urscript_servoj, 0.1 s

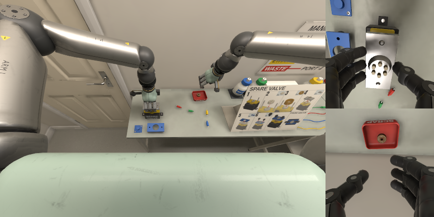R joints 107 49 -118 107 -62 -12 51, 598 -276 169, 36 -3 -93, -9 99 -6, 35, tips 0 -27 145, 23 25 146, 0 26 147, -23 25 146. L joints 102 19 -114 107 -68 6 -2, 463 67 124, -3 1 -100, 100 1 -3, 40, tips 0 29 144, 23 -29 146, 0 -29 146, -23 -29 146. Torso joints 869. Base. Head 0 60. Camera 123 -1 679, 50 0 -87, 0 -100 0
servoj([1.8715, 0.8473, -2.0580, 1.8726, -1.0867, -0.2142, 0.8821]) # right
rq_move(183) # right
set_thumb([0.000, -0.027, 0.145]) # right
set_index([0.023, 0.025, 0.146]) # right
set_middle([0.000, 0.026, 0.147]) # right
set_ring([-0.023, 0.025, 0.146]) # right
servoj([1.7821, 0.3296, -1.9976, 1.8719, -1.1796, 0.1134, -0.0412]) # left
rq_move(173) # left
set_thumb([0.000, 0.029, 0.144]) # left
set_index([0.023, -0.029, 0.146]) # left
set_middle([0.000, -0.029, 0.146]) # left
set_ring([-0.023, -0.029, 0.146]) # left
set_torso([0.869])
set_base([0.000, 0.000, 0.0000])
set_head([-0.0001, 1.0485])

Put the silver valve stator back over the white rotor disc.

servoj([1.8716, 0.8482, -2.0582, 1.8734, -1.0864, -0.2147, 0.8818]) # right
servoj([1.7801, 0.3282, -1.9976, 1.8727, -1.1786, 0.1111, -0.0392]) # left
rq_move(204) # left
set_thumb([0.000, 0.009, 0.138]) # left
set_index([0.023, -0.017, 0.143]) # left
set_middle([0.000, -0.016, 0.143]) # left
set_ring([-0.023, -0.017, 0.143]) # left
set_head([-0.0021, 1.0459])
